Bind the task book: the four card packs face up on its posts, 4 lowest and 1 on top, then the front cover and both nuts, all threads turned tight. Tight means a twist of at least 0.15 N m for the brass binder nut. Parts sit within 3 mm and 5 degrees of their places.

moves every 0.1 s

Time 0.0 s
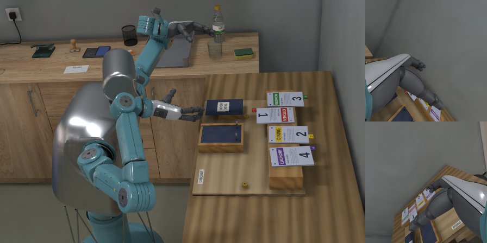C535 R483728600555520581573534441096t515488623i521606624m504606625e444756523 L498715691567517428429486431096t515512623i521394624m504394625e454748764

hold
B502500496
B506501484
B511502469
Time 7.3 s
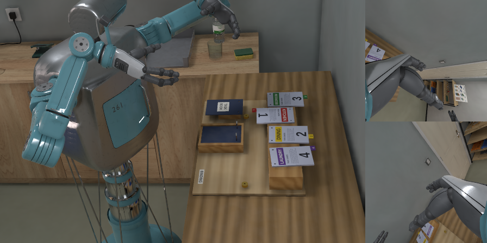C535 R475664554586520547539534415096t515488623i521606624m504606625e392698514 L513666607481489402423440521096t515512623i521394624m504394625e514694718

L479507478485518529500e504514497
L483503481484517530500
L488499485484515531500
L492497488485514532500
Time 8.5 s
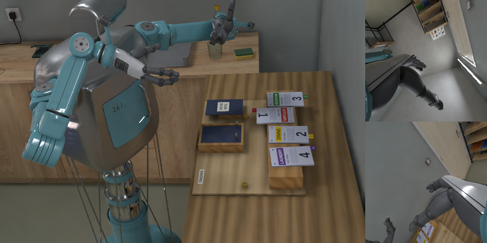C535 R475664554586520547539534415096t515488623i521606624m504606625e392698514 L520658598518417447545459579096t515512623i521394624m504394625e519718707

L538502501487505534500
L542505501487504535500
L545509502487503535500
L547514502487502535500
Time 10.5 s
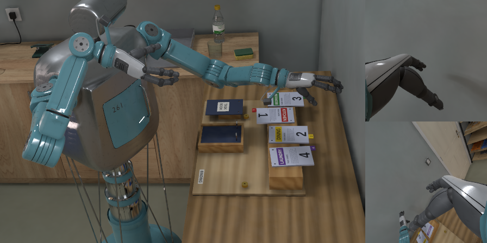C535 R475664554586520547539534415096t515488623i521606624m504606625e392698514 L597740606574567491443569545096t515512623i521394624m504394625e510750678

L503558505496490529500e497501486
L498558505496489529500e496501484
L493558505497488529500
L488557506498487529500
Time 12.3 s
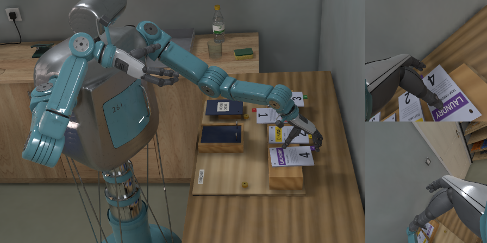C535 R475664554586520547539534415096t515488623i521606624m504606625e392698514 L579793611486599501401486504096t515512623i521394624m504394625e506748659

hold
hold
hold
hold
L499509500
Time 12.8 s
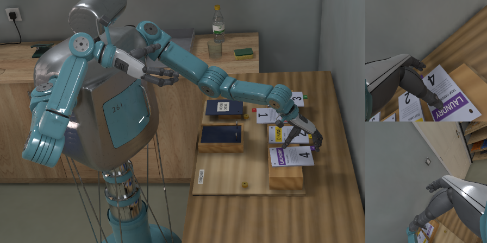C535 R475664554586520547539534415096t515488623i521606624m504606625e392698514 L579793611486599501401486504096t515512623i521394624m504394625e506748660

L498518501
L495520501
L492515501
L487508501
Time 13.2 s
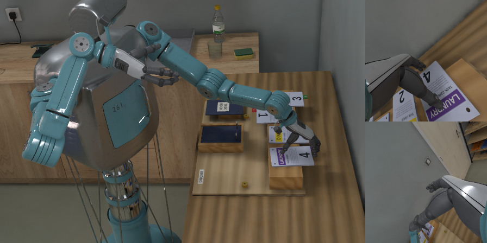C535 R475664554586520547539534415096t515488623i521606624m504606625e392698514 L577800611486599501401486504096t515512623i521394624m504394625e504751660

L484503502
L482501502
L482500502
L484500502
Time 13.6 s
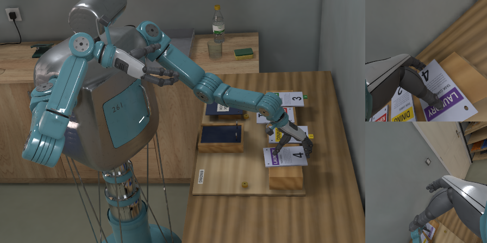C535 R475664554586520548539534415096t515488623i521606624m504606625e392698514 L571801612487599500401487504096t515512623i521394624m504393625e501758664

L486500501
L492500501
L497499500
L503492500i500501500
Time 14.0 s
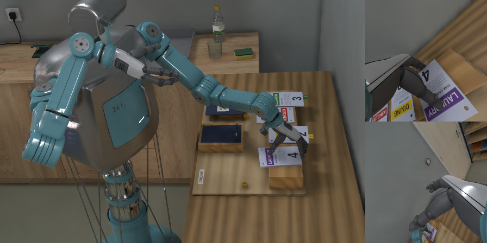C535 R475664554586520548539534415096t515488623i521606624m504606625e392698514 L567801613486599501401486504096t515512623i521394624m504393625e499760666

L507484501
L514480511500501500500e512490508
L519483524500502500500i500499500
L524490536500503500500
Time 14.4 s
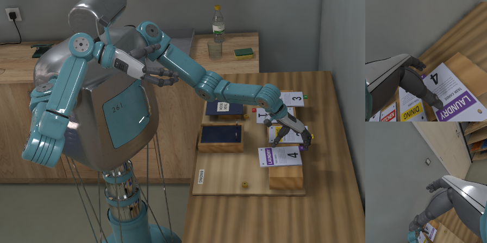C535 R475664554586520547539534415096t515488623i521606624m504606625e392698514 L570795615486599501401486505096t515512623i521395624m504393625e503757669

L526498541500504500500
L527501541500504500500
L525501538500504500500
L519500529500503500500
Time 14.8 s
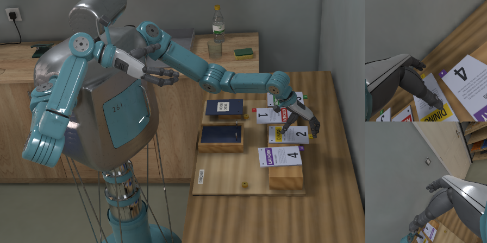C535 R475664554586520548539534415096t515488623i521606624m504606625e392698514 L582793634486599502402486511096t515512623i521394624m504393625e507754678

L513500520500502500500
L506500510
hold
hold
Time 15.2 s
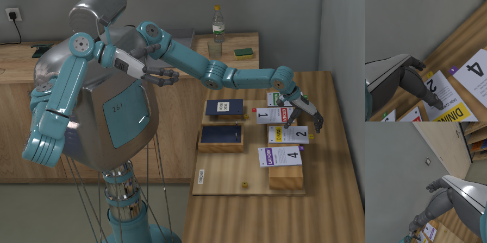C535 R475664554586520547539534415096t515488623i521606624m504606625e392698514 L585793639486599502402486513096t515512623i521394624m504393625e508753681

hold
L500509501
L500517501
L497519502
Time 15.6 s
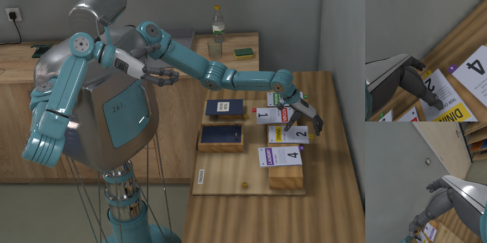C535 R475664554586520547539534415096t515488623i521606624m504606625e392698514 L585797640486599502402486513096t515512623i521394624m504393625e507754681

L493515502
L488508502499500499500
L484503502
L482500502
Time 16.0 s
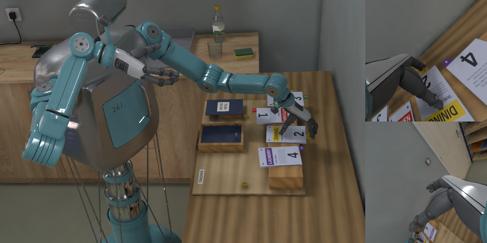C535 R475664554586520548539534415096t515488623i521606624m504606625e392698514 L580801641487599501402487513096t515512623i521394624m504393625e504759684

L482500502
L484500502
L487501502
L492500501
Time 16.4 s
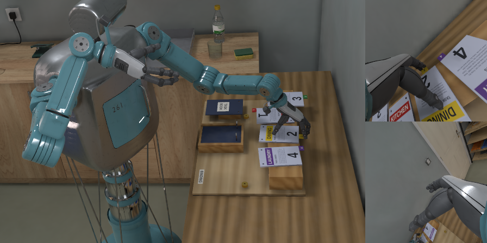C535 R475664554586520548539534415096t515488623i521606624m504606625e392698514 L574801641487599501402487513096t515512623i521394624m504393625e500763688

L497498500
L503491499
L507483502
L510481515
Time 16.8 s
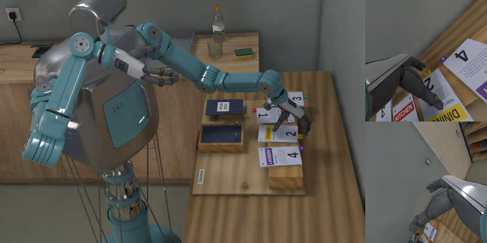C535 R475664554586520547539534415096t515488623i521606624m504606625e392698514 L575796642487599501402487513096t515512623i521394624m504393625e501761688

L512484531
L513491544
L514497551500499500500
L514500553
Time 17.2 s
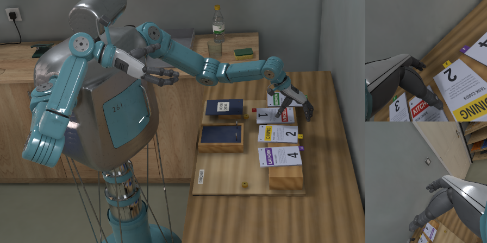C535 R475664554586520548539534415096t515488623i521606624m504606625e392698514 L581793661487599501402487512096t515512623i521394624m504393625e502759697

L515501553
L515501553
L514500553500499500500
L514500552
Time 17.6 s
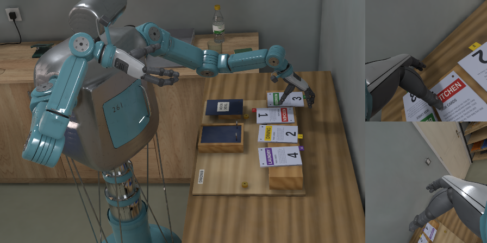C535 R475664554586520548539534415096t515488623i521606624m504606625e392698514 L586793680487599501402487512096t515512623i521394624m504393625e502755708

L514500552
L514500550501499500500
L513500546
L510500536
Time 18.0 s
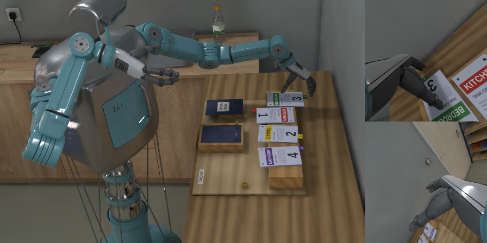C535 R475664554586520548539534415096t515488623i521606624m504606625e392698514 L592793703486599501401486510096t515512623i521394624m504393625e504749714

L506501525
L503500512
hold
hold
hold
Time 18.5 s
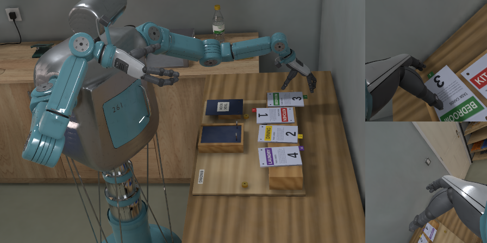C535 R475664554586520547539534415096t515488623i521606624m504606625e392698514 L593793708487599501401487510096t515512623i521394624m504393625e504747715

L500509500
L498517500
L495519500
L491514500
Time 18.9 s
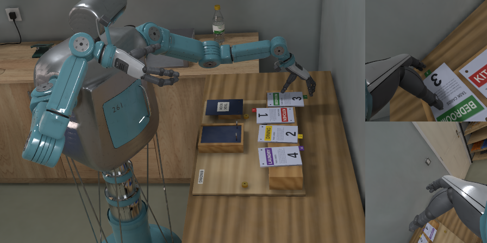C535 R475664554586520547539534415096t515488623i521606624m504606625e392698514 L592798708487599502401487510096t515512623i521394624m504393625e503749715

L487508501
L484503502
L483501502
L483500502
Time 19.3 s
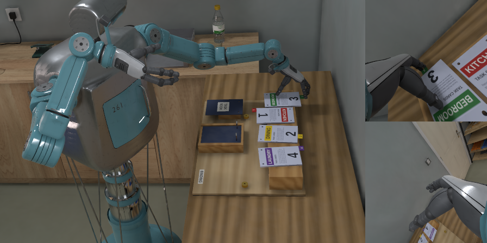C535 R475664554586520548539534415096t515488623i521606624m504606625e392698514 L586800708487599502401487510096t515512623i521394624m504393625e497753720

L484500502
L486500501
L492500501
L498499500i500501500
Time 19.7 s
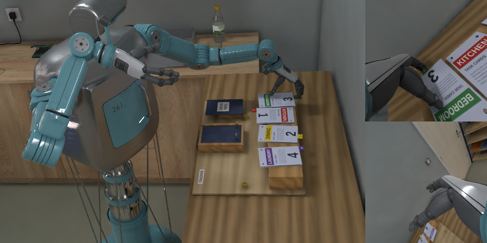C535 R475664554586520548539534415096t515488623i521606624m504606625e392698514 L581800709487599502401487510096t515512623i521394624m504393625e493755724

L503490499
L504479499
L492469501
L476464503
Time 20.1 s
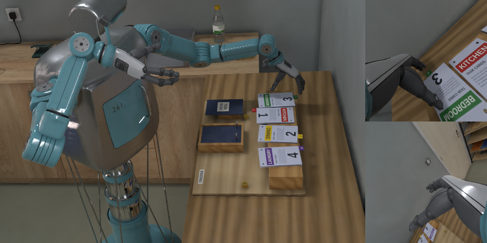C535 R475664554586520547539534415096t515488623i521606624m504606625e392698514 L581795708487599501401487510096t515512623i521395624m504393625e493753725

L464464504
L462467505
L468475504
L478483503
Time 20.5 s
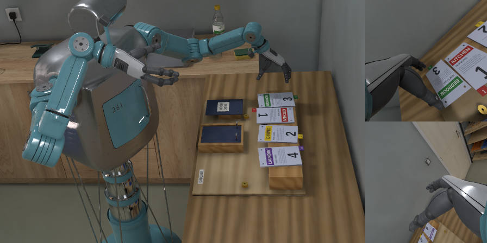C535 R475664554586520548539534415096t515488623i521606624m504606625e392698514 L566779710488599502401487510096t515512623i521395624m504393625e484753734

L489492501
L496498500
hold
hold
B500500501
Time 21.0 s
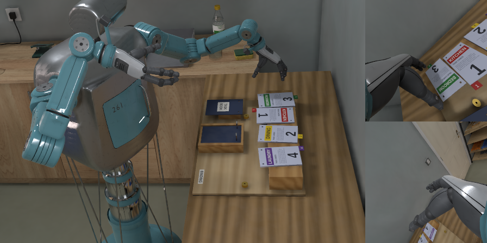C535 R475664554586520547539534415096t515488623i521606624m504606625e392698514 L563777710487599501401487510096t515512623i521395624m504393625e483753735

B498503508
B495508521
B492513535
B490518548
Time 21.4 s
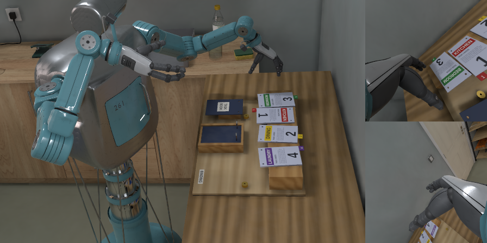C535 R480664562583520552544534417096t515488623i521606624m504606625e400698517 L559777723487599501401487504096t515512623i521395624m504393625e477753743

B487522559
L500500501 B485525567
B484526571
B484526572
